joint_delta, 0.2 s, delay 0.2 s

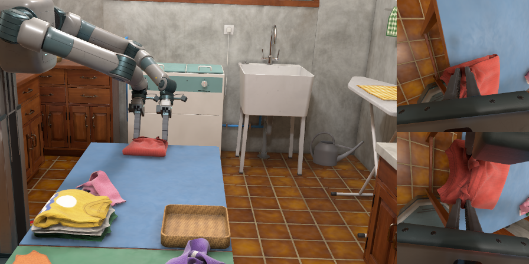R joints 69 -11 -111 72 -106 101 -90, 493 46 817, 1 -53 -85, 0 -85 53, 13. L joints 66 29 -95 82 -86 45 44, 625 36 816, 0 -53 -85, 0 -85 53, 13. Torso joints 810. Base. Camera 760 -1971 1476, 1 95 -30, 100 0 3

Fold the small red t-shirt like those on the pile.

R504506502512503503504507 L503498500503499502506507 B500500500
